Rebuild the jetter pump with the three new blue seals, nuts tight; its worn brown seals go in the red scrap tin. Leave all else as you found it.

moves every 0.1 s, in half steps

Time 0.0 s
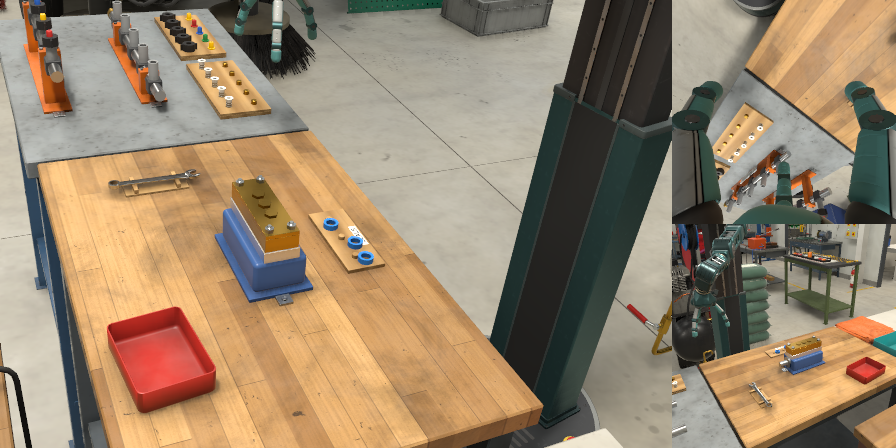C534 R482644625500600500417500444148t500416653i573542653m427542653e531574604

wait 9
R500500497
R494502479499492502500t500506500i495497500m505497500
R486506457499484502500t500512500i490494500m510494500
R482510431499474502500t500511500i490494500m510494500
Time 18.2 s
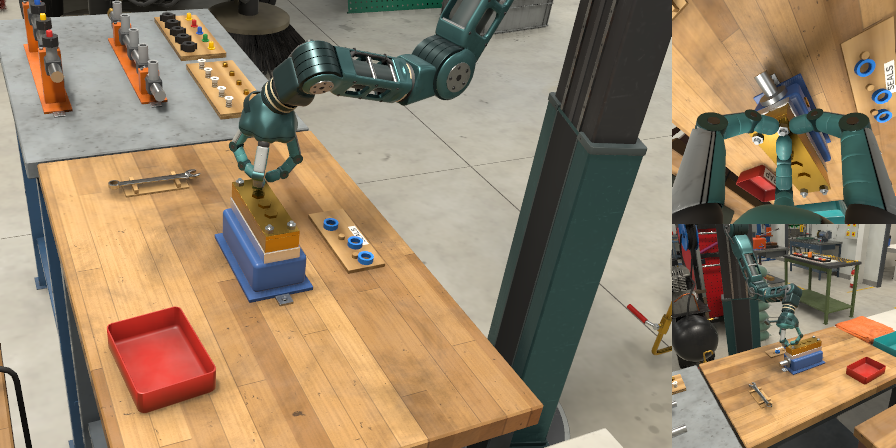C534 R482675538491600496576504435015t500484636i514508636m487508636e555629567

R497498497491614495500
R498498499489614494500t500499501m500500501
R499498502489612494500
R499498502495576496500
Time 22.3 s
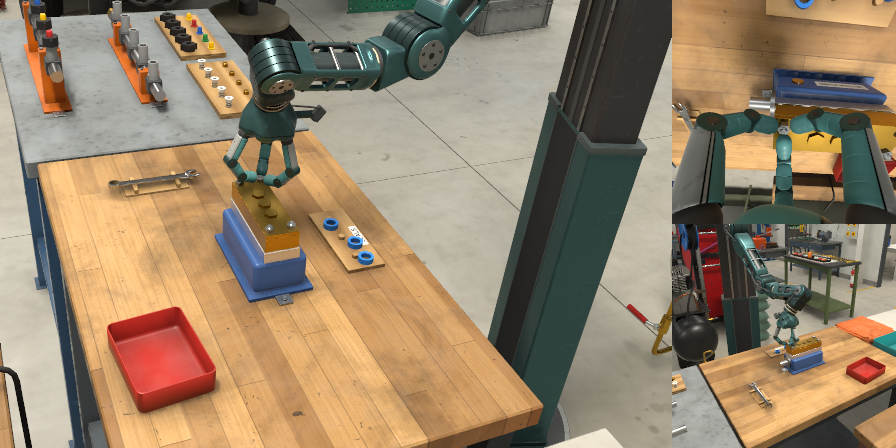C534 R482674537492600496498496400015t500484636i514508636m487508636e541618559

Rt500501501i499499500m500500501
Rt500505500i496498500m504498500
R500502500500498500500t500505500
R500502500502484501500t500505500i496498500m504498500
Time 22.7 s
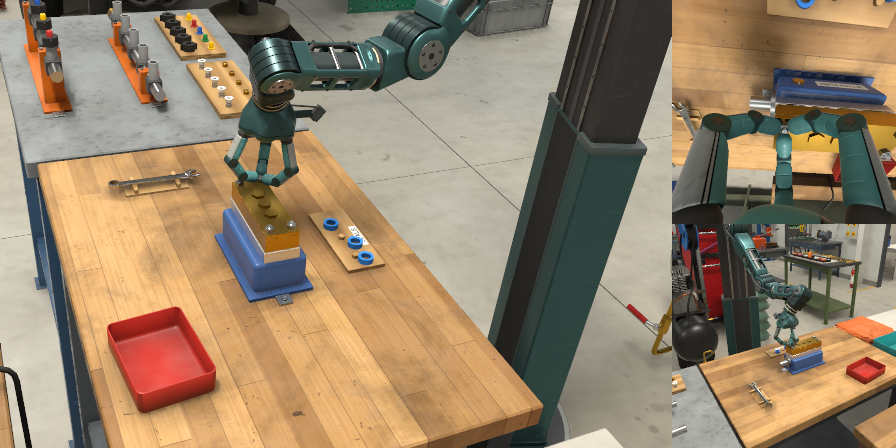C534 R482674538492600496500496400009t500487637i512507637m489506636e541618559

R500502500503466500500t500499500i500500499m502499500
R500504500504436501500t500503497i495497496m504498497
R501504498507404504500
R501502498509388505500t500503498
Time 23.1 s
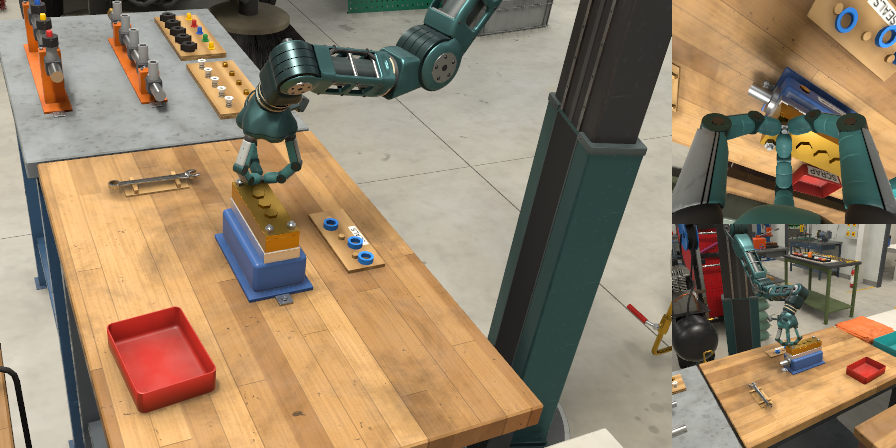C534 R482674537493600496552500415009t500488636i512507636m489506636e547623562

R502502501509384505500t500503498i494497497m504497497
R502502501509382505500t500504498i494496496m505497497
R502502501511382506500i493496496m506497496
R500504500509384508500
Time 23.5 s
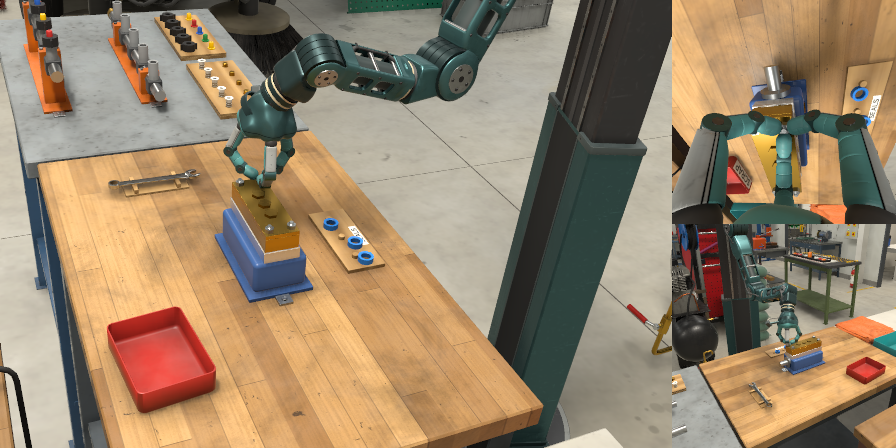C534 R482674537493600497599506486009t500488636i511507636m489506636e557631570

R499504502508388506500t500505497i492495495m507496495
R499502502505418504500
R499502502502462504500t500506496i491495493m509495494
hold
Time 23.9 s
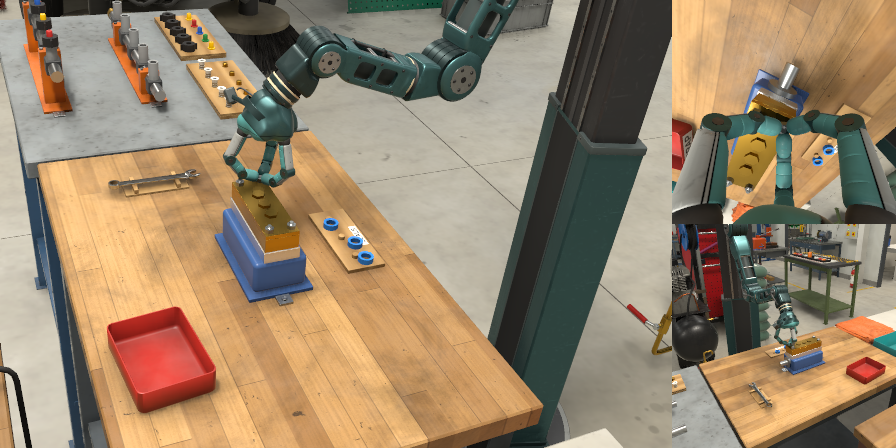C534 R482674537492600496594509533008t500488636i511506637m489506636e560633575

R497502500500498500500t500507495i490494492m510494493
hold
Rt500508495i489494491
Rt500504498i495497496m505497497
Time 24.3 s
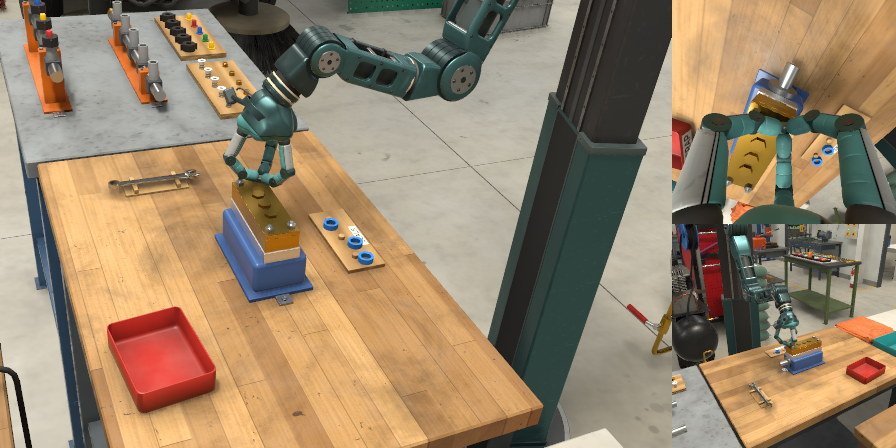C534 R482674537493600496594508533008t500488636i511506636m489506636e560633576

R499502502500502500500t500499500i500500501m501500500
R499504502500514500500i501501500m499500500
R499504502498532499500t500498500i502501500m498501500
R500502500494560498500t500497500i503501500m498501500
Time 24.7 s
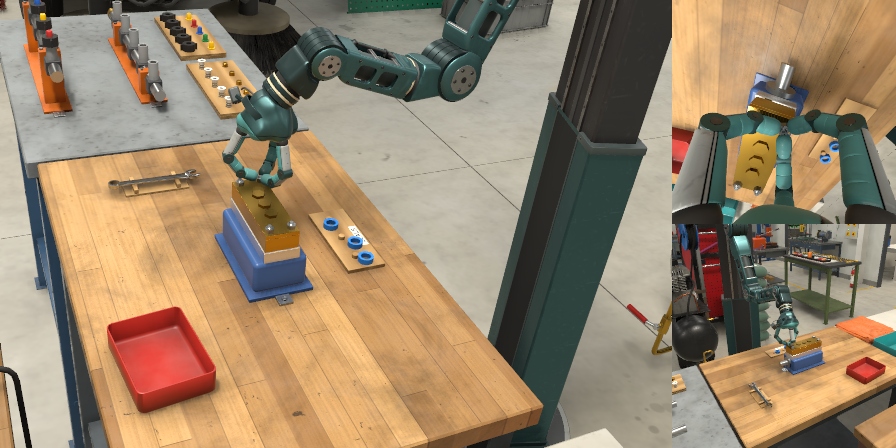C534 R482674538493600496598508516011t500486636i512507637m488507636e560633575

R498502499493590496500m498501500
R498502499493608496500
R500498497493614496500
R500498497493616496500
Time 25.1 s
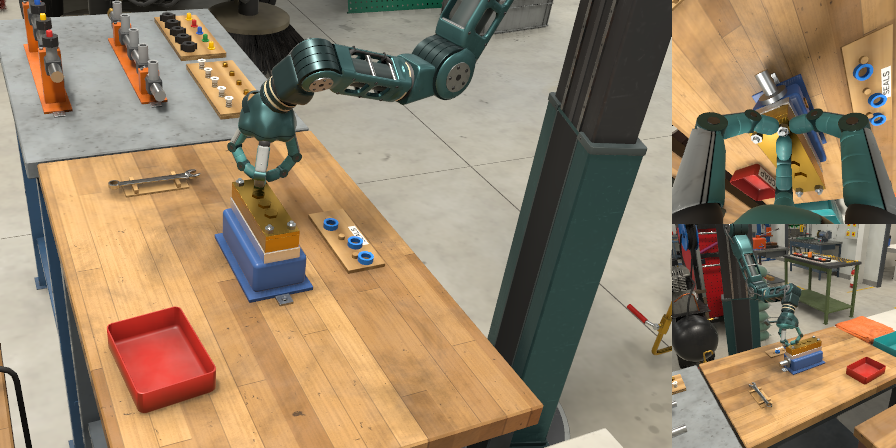C534 R482675538493600496579503439015t500484636i514508637m486508636e555629568

R497500497493614496500
R497500500491614495500t500500501m500500501
R499498502491614495500
R499498502494584498500
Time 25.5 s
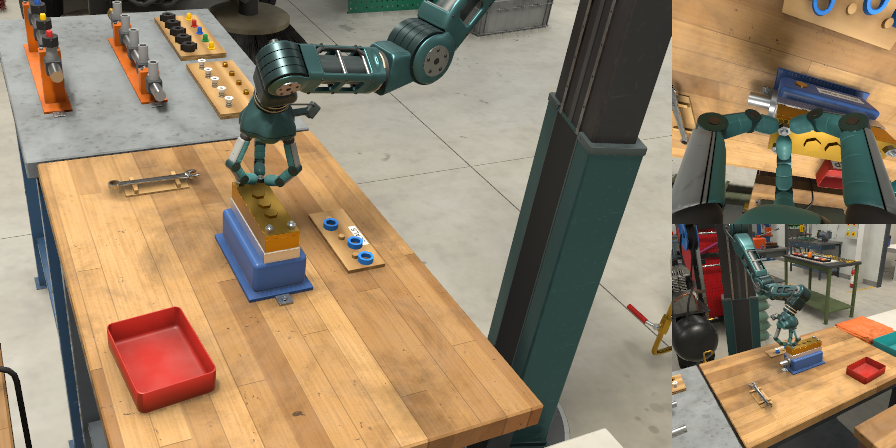C534 R482675537492600496508497400015t500484636i514508637m487508636e544620560

R500498500498538499500
hold
Rm499501501
Ri499500500m500500501
Rt500505500i495497500m504498500
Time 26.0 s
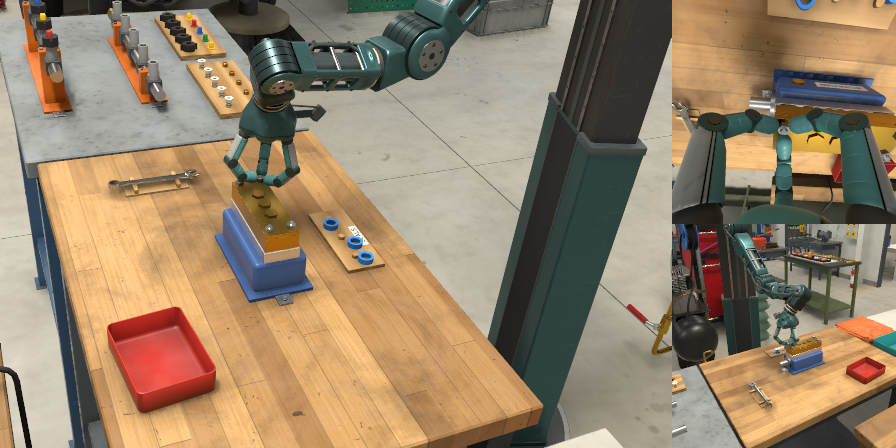C534 R482674537492600496499496400015t500484637i514508637m487508636e541618559

R497502500500498500500
R499502502500496500500t500505500i495497500m504498500
R500502500t500500499i498499499m501500500
R500502500500486500500t500508493i487493489m511494491
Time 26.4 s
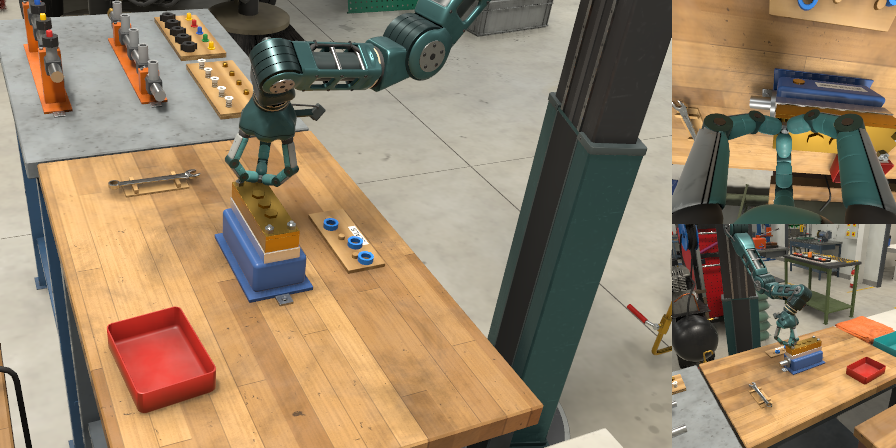C534 R482674538492600496501496400009t500488637i511507638m489507637e541618559

R498502499503468500500t500508494i488493490
R498502499506440502500m511494492
R498502499506410505500t500508495i487493490
R500502500507390504500t500509494m512493491
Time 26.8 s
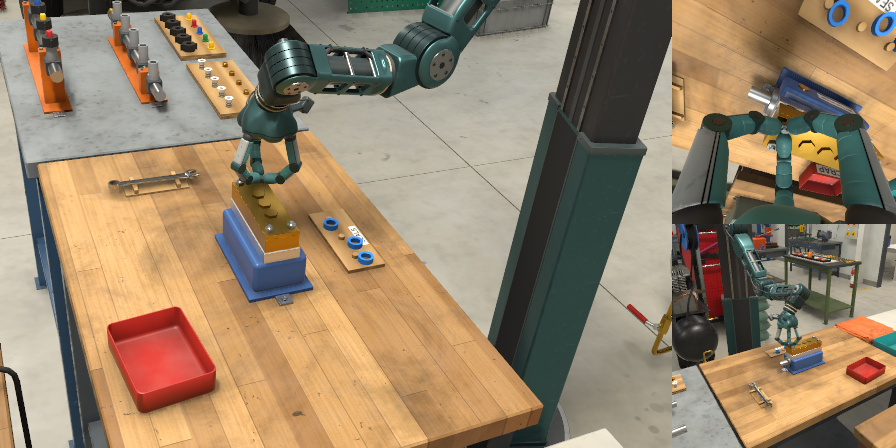C534 R482674537492600496543500410008t500488636i511506637m489506636e547623562

R500502500509384505500i486492489
R500504500509384505500t500510493i486492488m513493490
R499504502509386505500
R499504502508386506500t500511493i485491487m514492489
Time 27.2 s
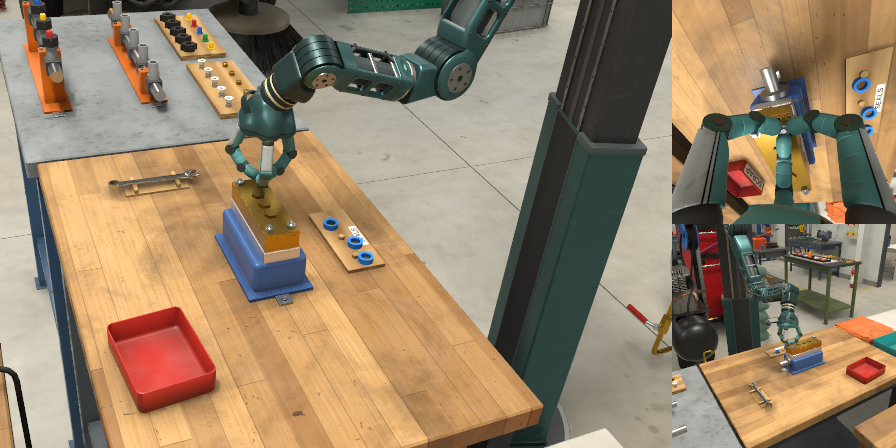C534 R482674537493600496596505474008t500488636i511506637m489506636e557631570

R499504502508388506500
R497502500506414505500t500511492i483490486m515491488
R497502500502458504500
Rt500512491i482490484m516491487
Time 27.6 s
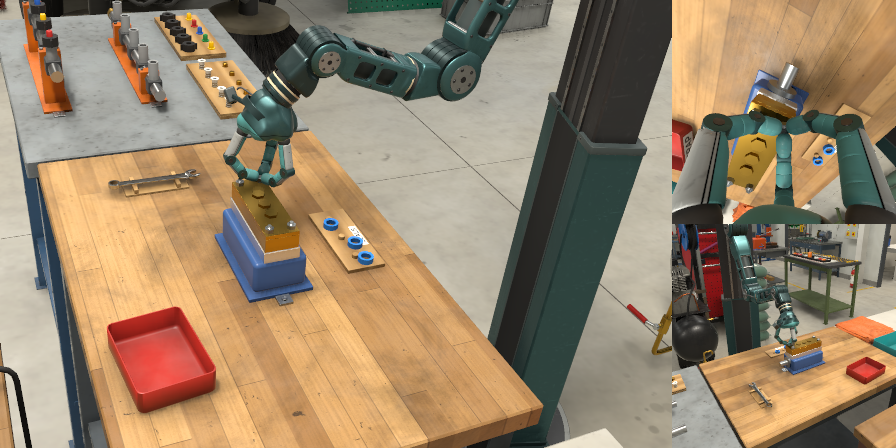C534 R482674537492600496594509533008t500488636i511506637m489506636e560633575

hold
Rt500513490i481489482m517490485
Rt500507495i490494492m509495493
R497504500500502500500t500500501i499500500m501500500
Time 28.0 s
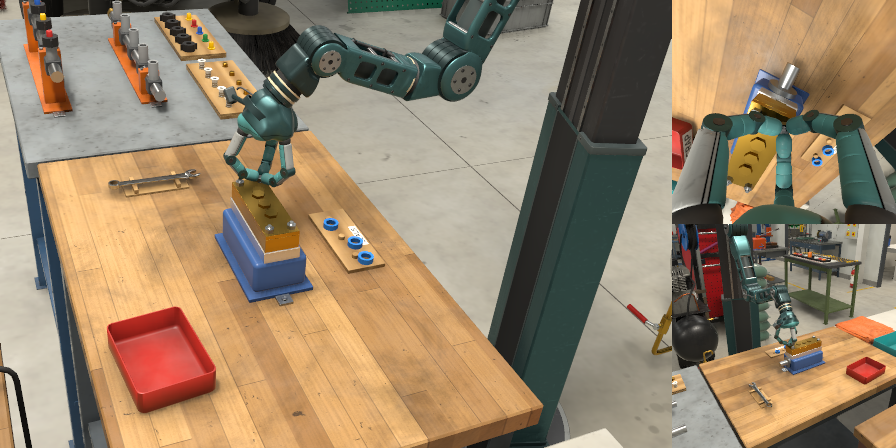C534 R482674538492600496594509533008t500488636i510506637m489506636e560633576

Rt500499500i501500500m499500500
R497504500501504498500t500498500i502501500m499501500
R498504499500514497500t500497500i502501500m498501500
R498502499498530499500t500496500i503502500m497502500
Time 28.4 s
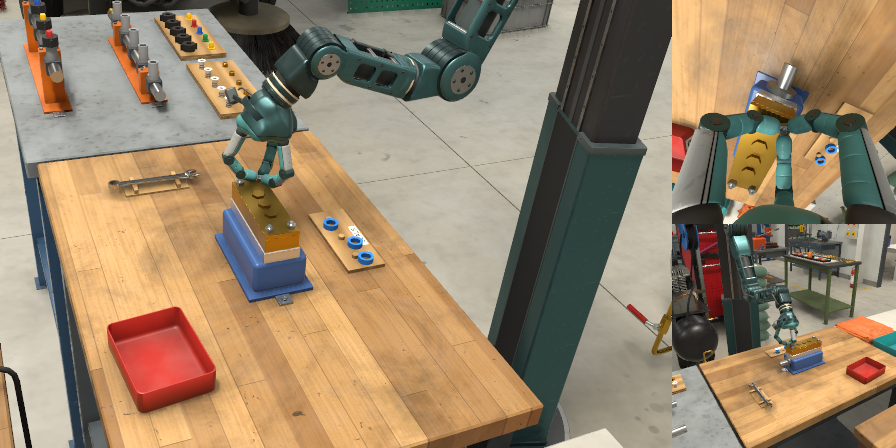C534 R482675538493600497596508525012t500486636i512507638m487507636e560633575

R500500500497556497500
R501500498495588496500t500499500m498501500
R501500498495608496500i501501500m500500501
R500498497495612496500i500500499
